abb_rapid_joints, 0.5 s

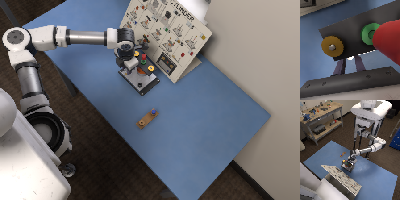R joints -75 96 91 115 85 86 144, 666 129 58, 1 0 -100, -8 -100 0, 26. Torso joints 632. Base. Camera 304 -289 1021, 32 23 -92, 72 -69 8
MoveAbsJ [-74.7,96.4,91.1,115.3,84.8,85.9,144.4], vmax, fine, tool0;
g_MoveTo 26.3;
Set_torso [631.7];
Set_base [0.0,0.0,0.0];

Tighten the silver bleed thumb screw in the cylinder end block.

MoveAbsJ [-74.8,98.7,92.4,115.6,83.6,83.6,88.0], vmax, fine, tool0;
Set_torso [630.7];
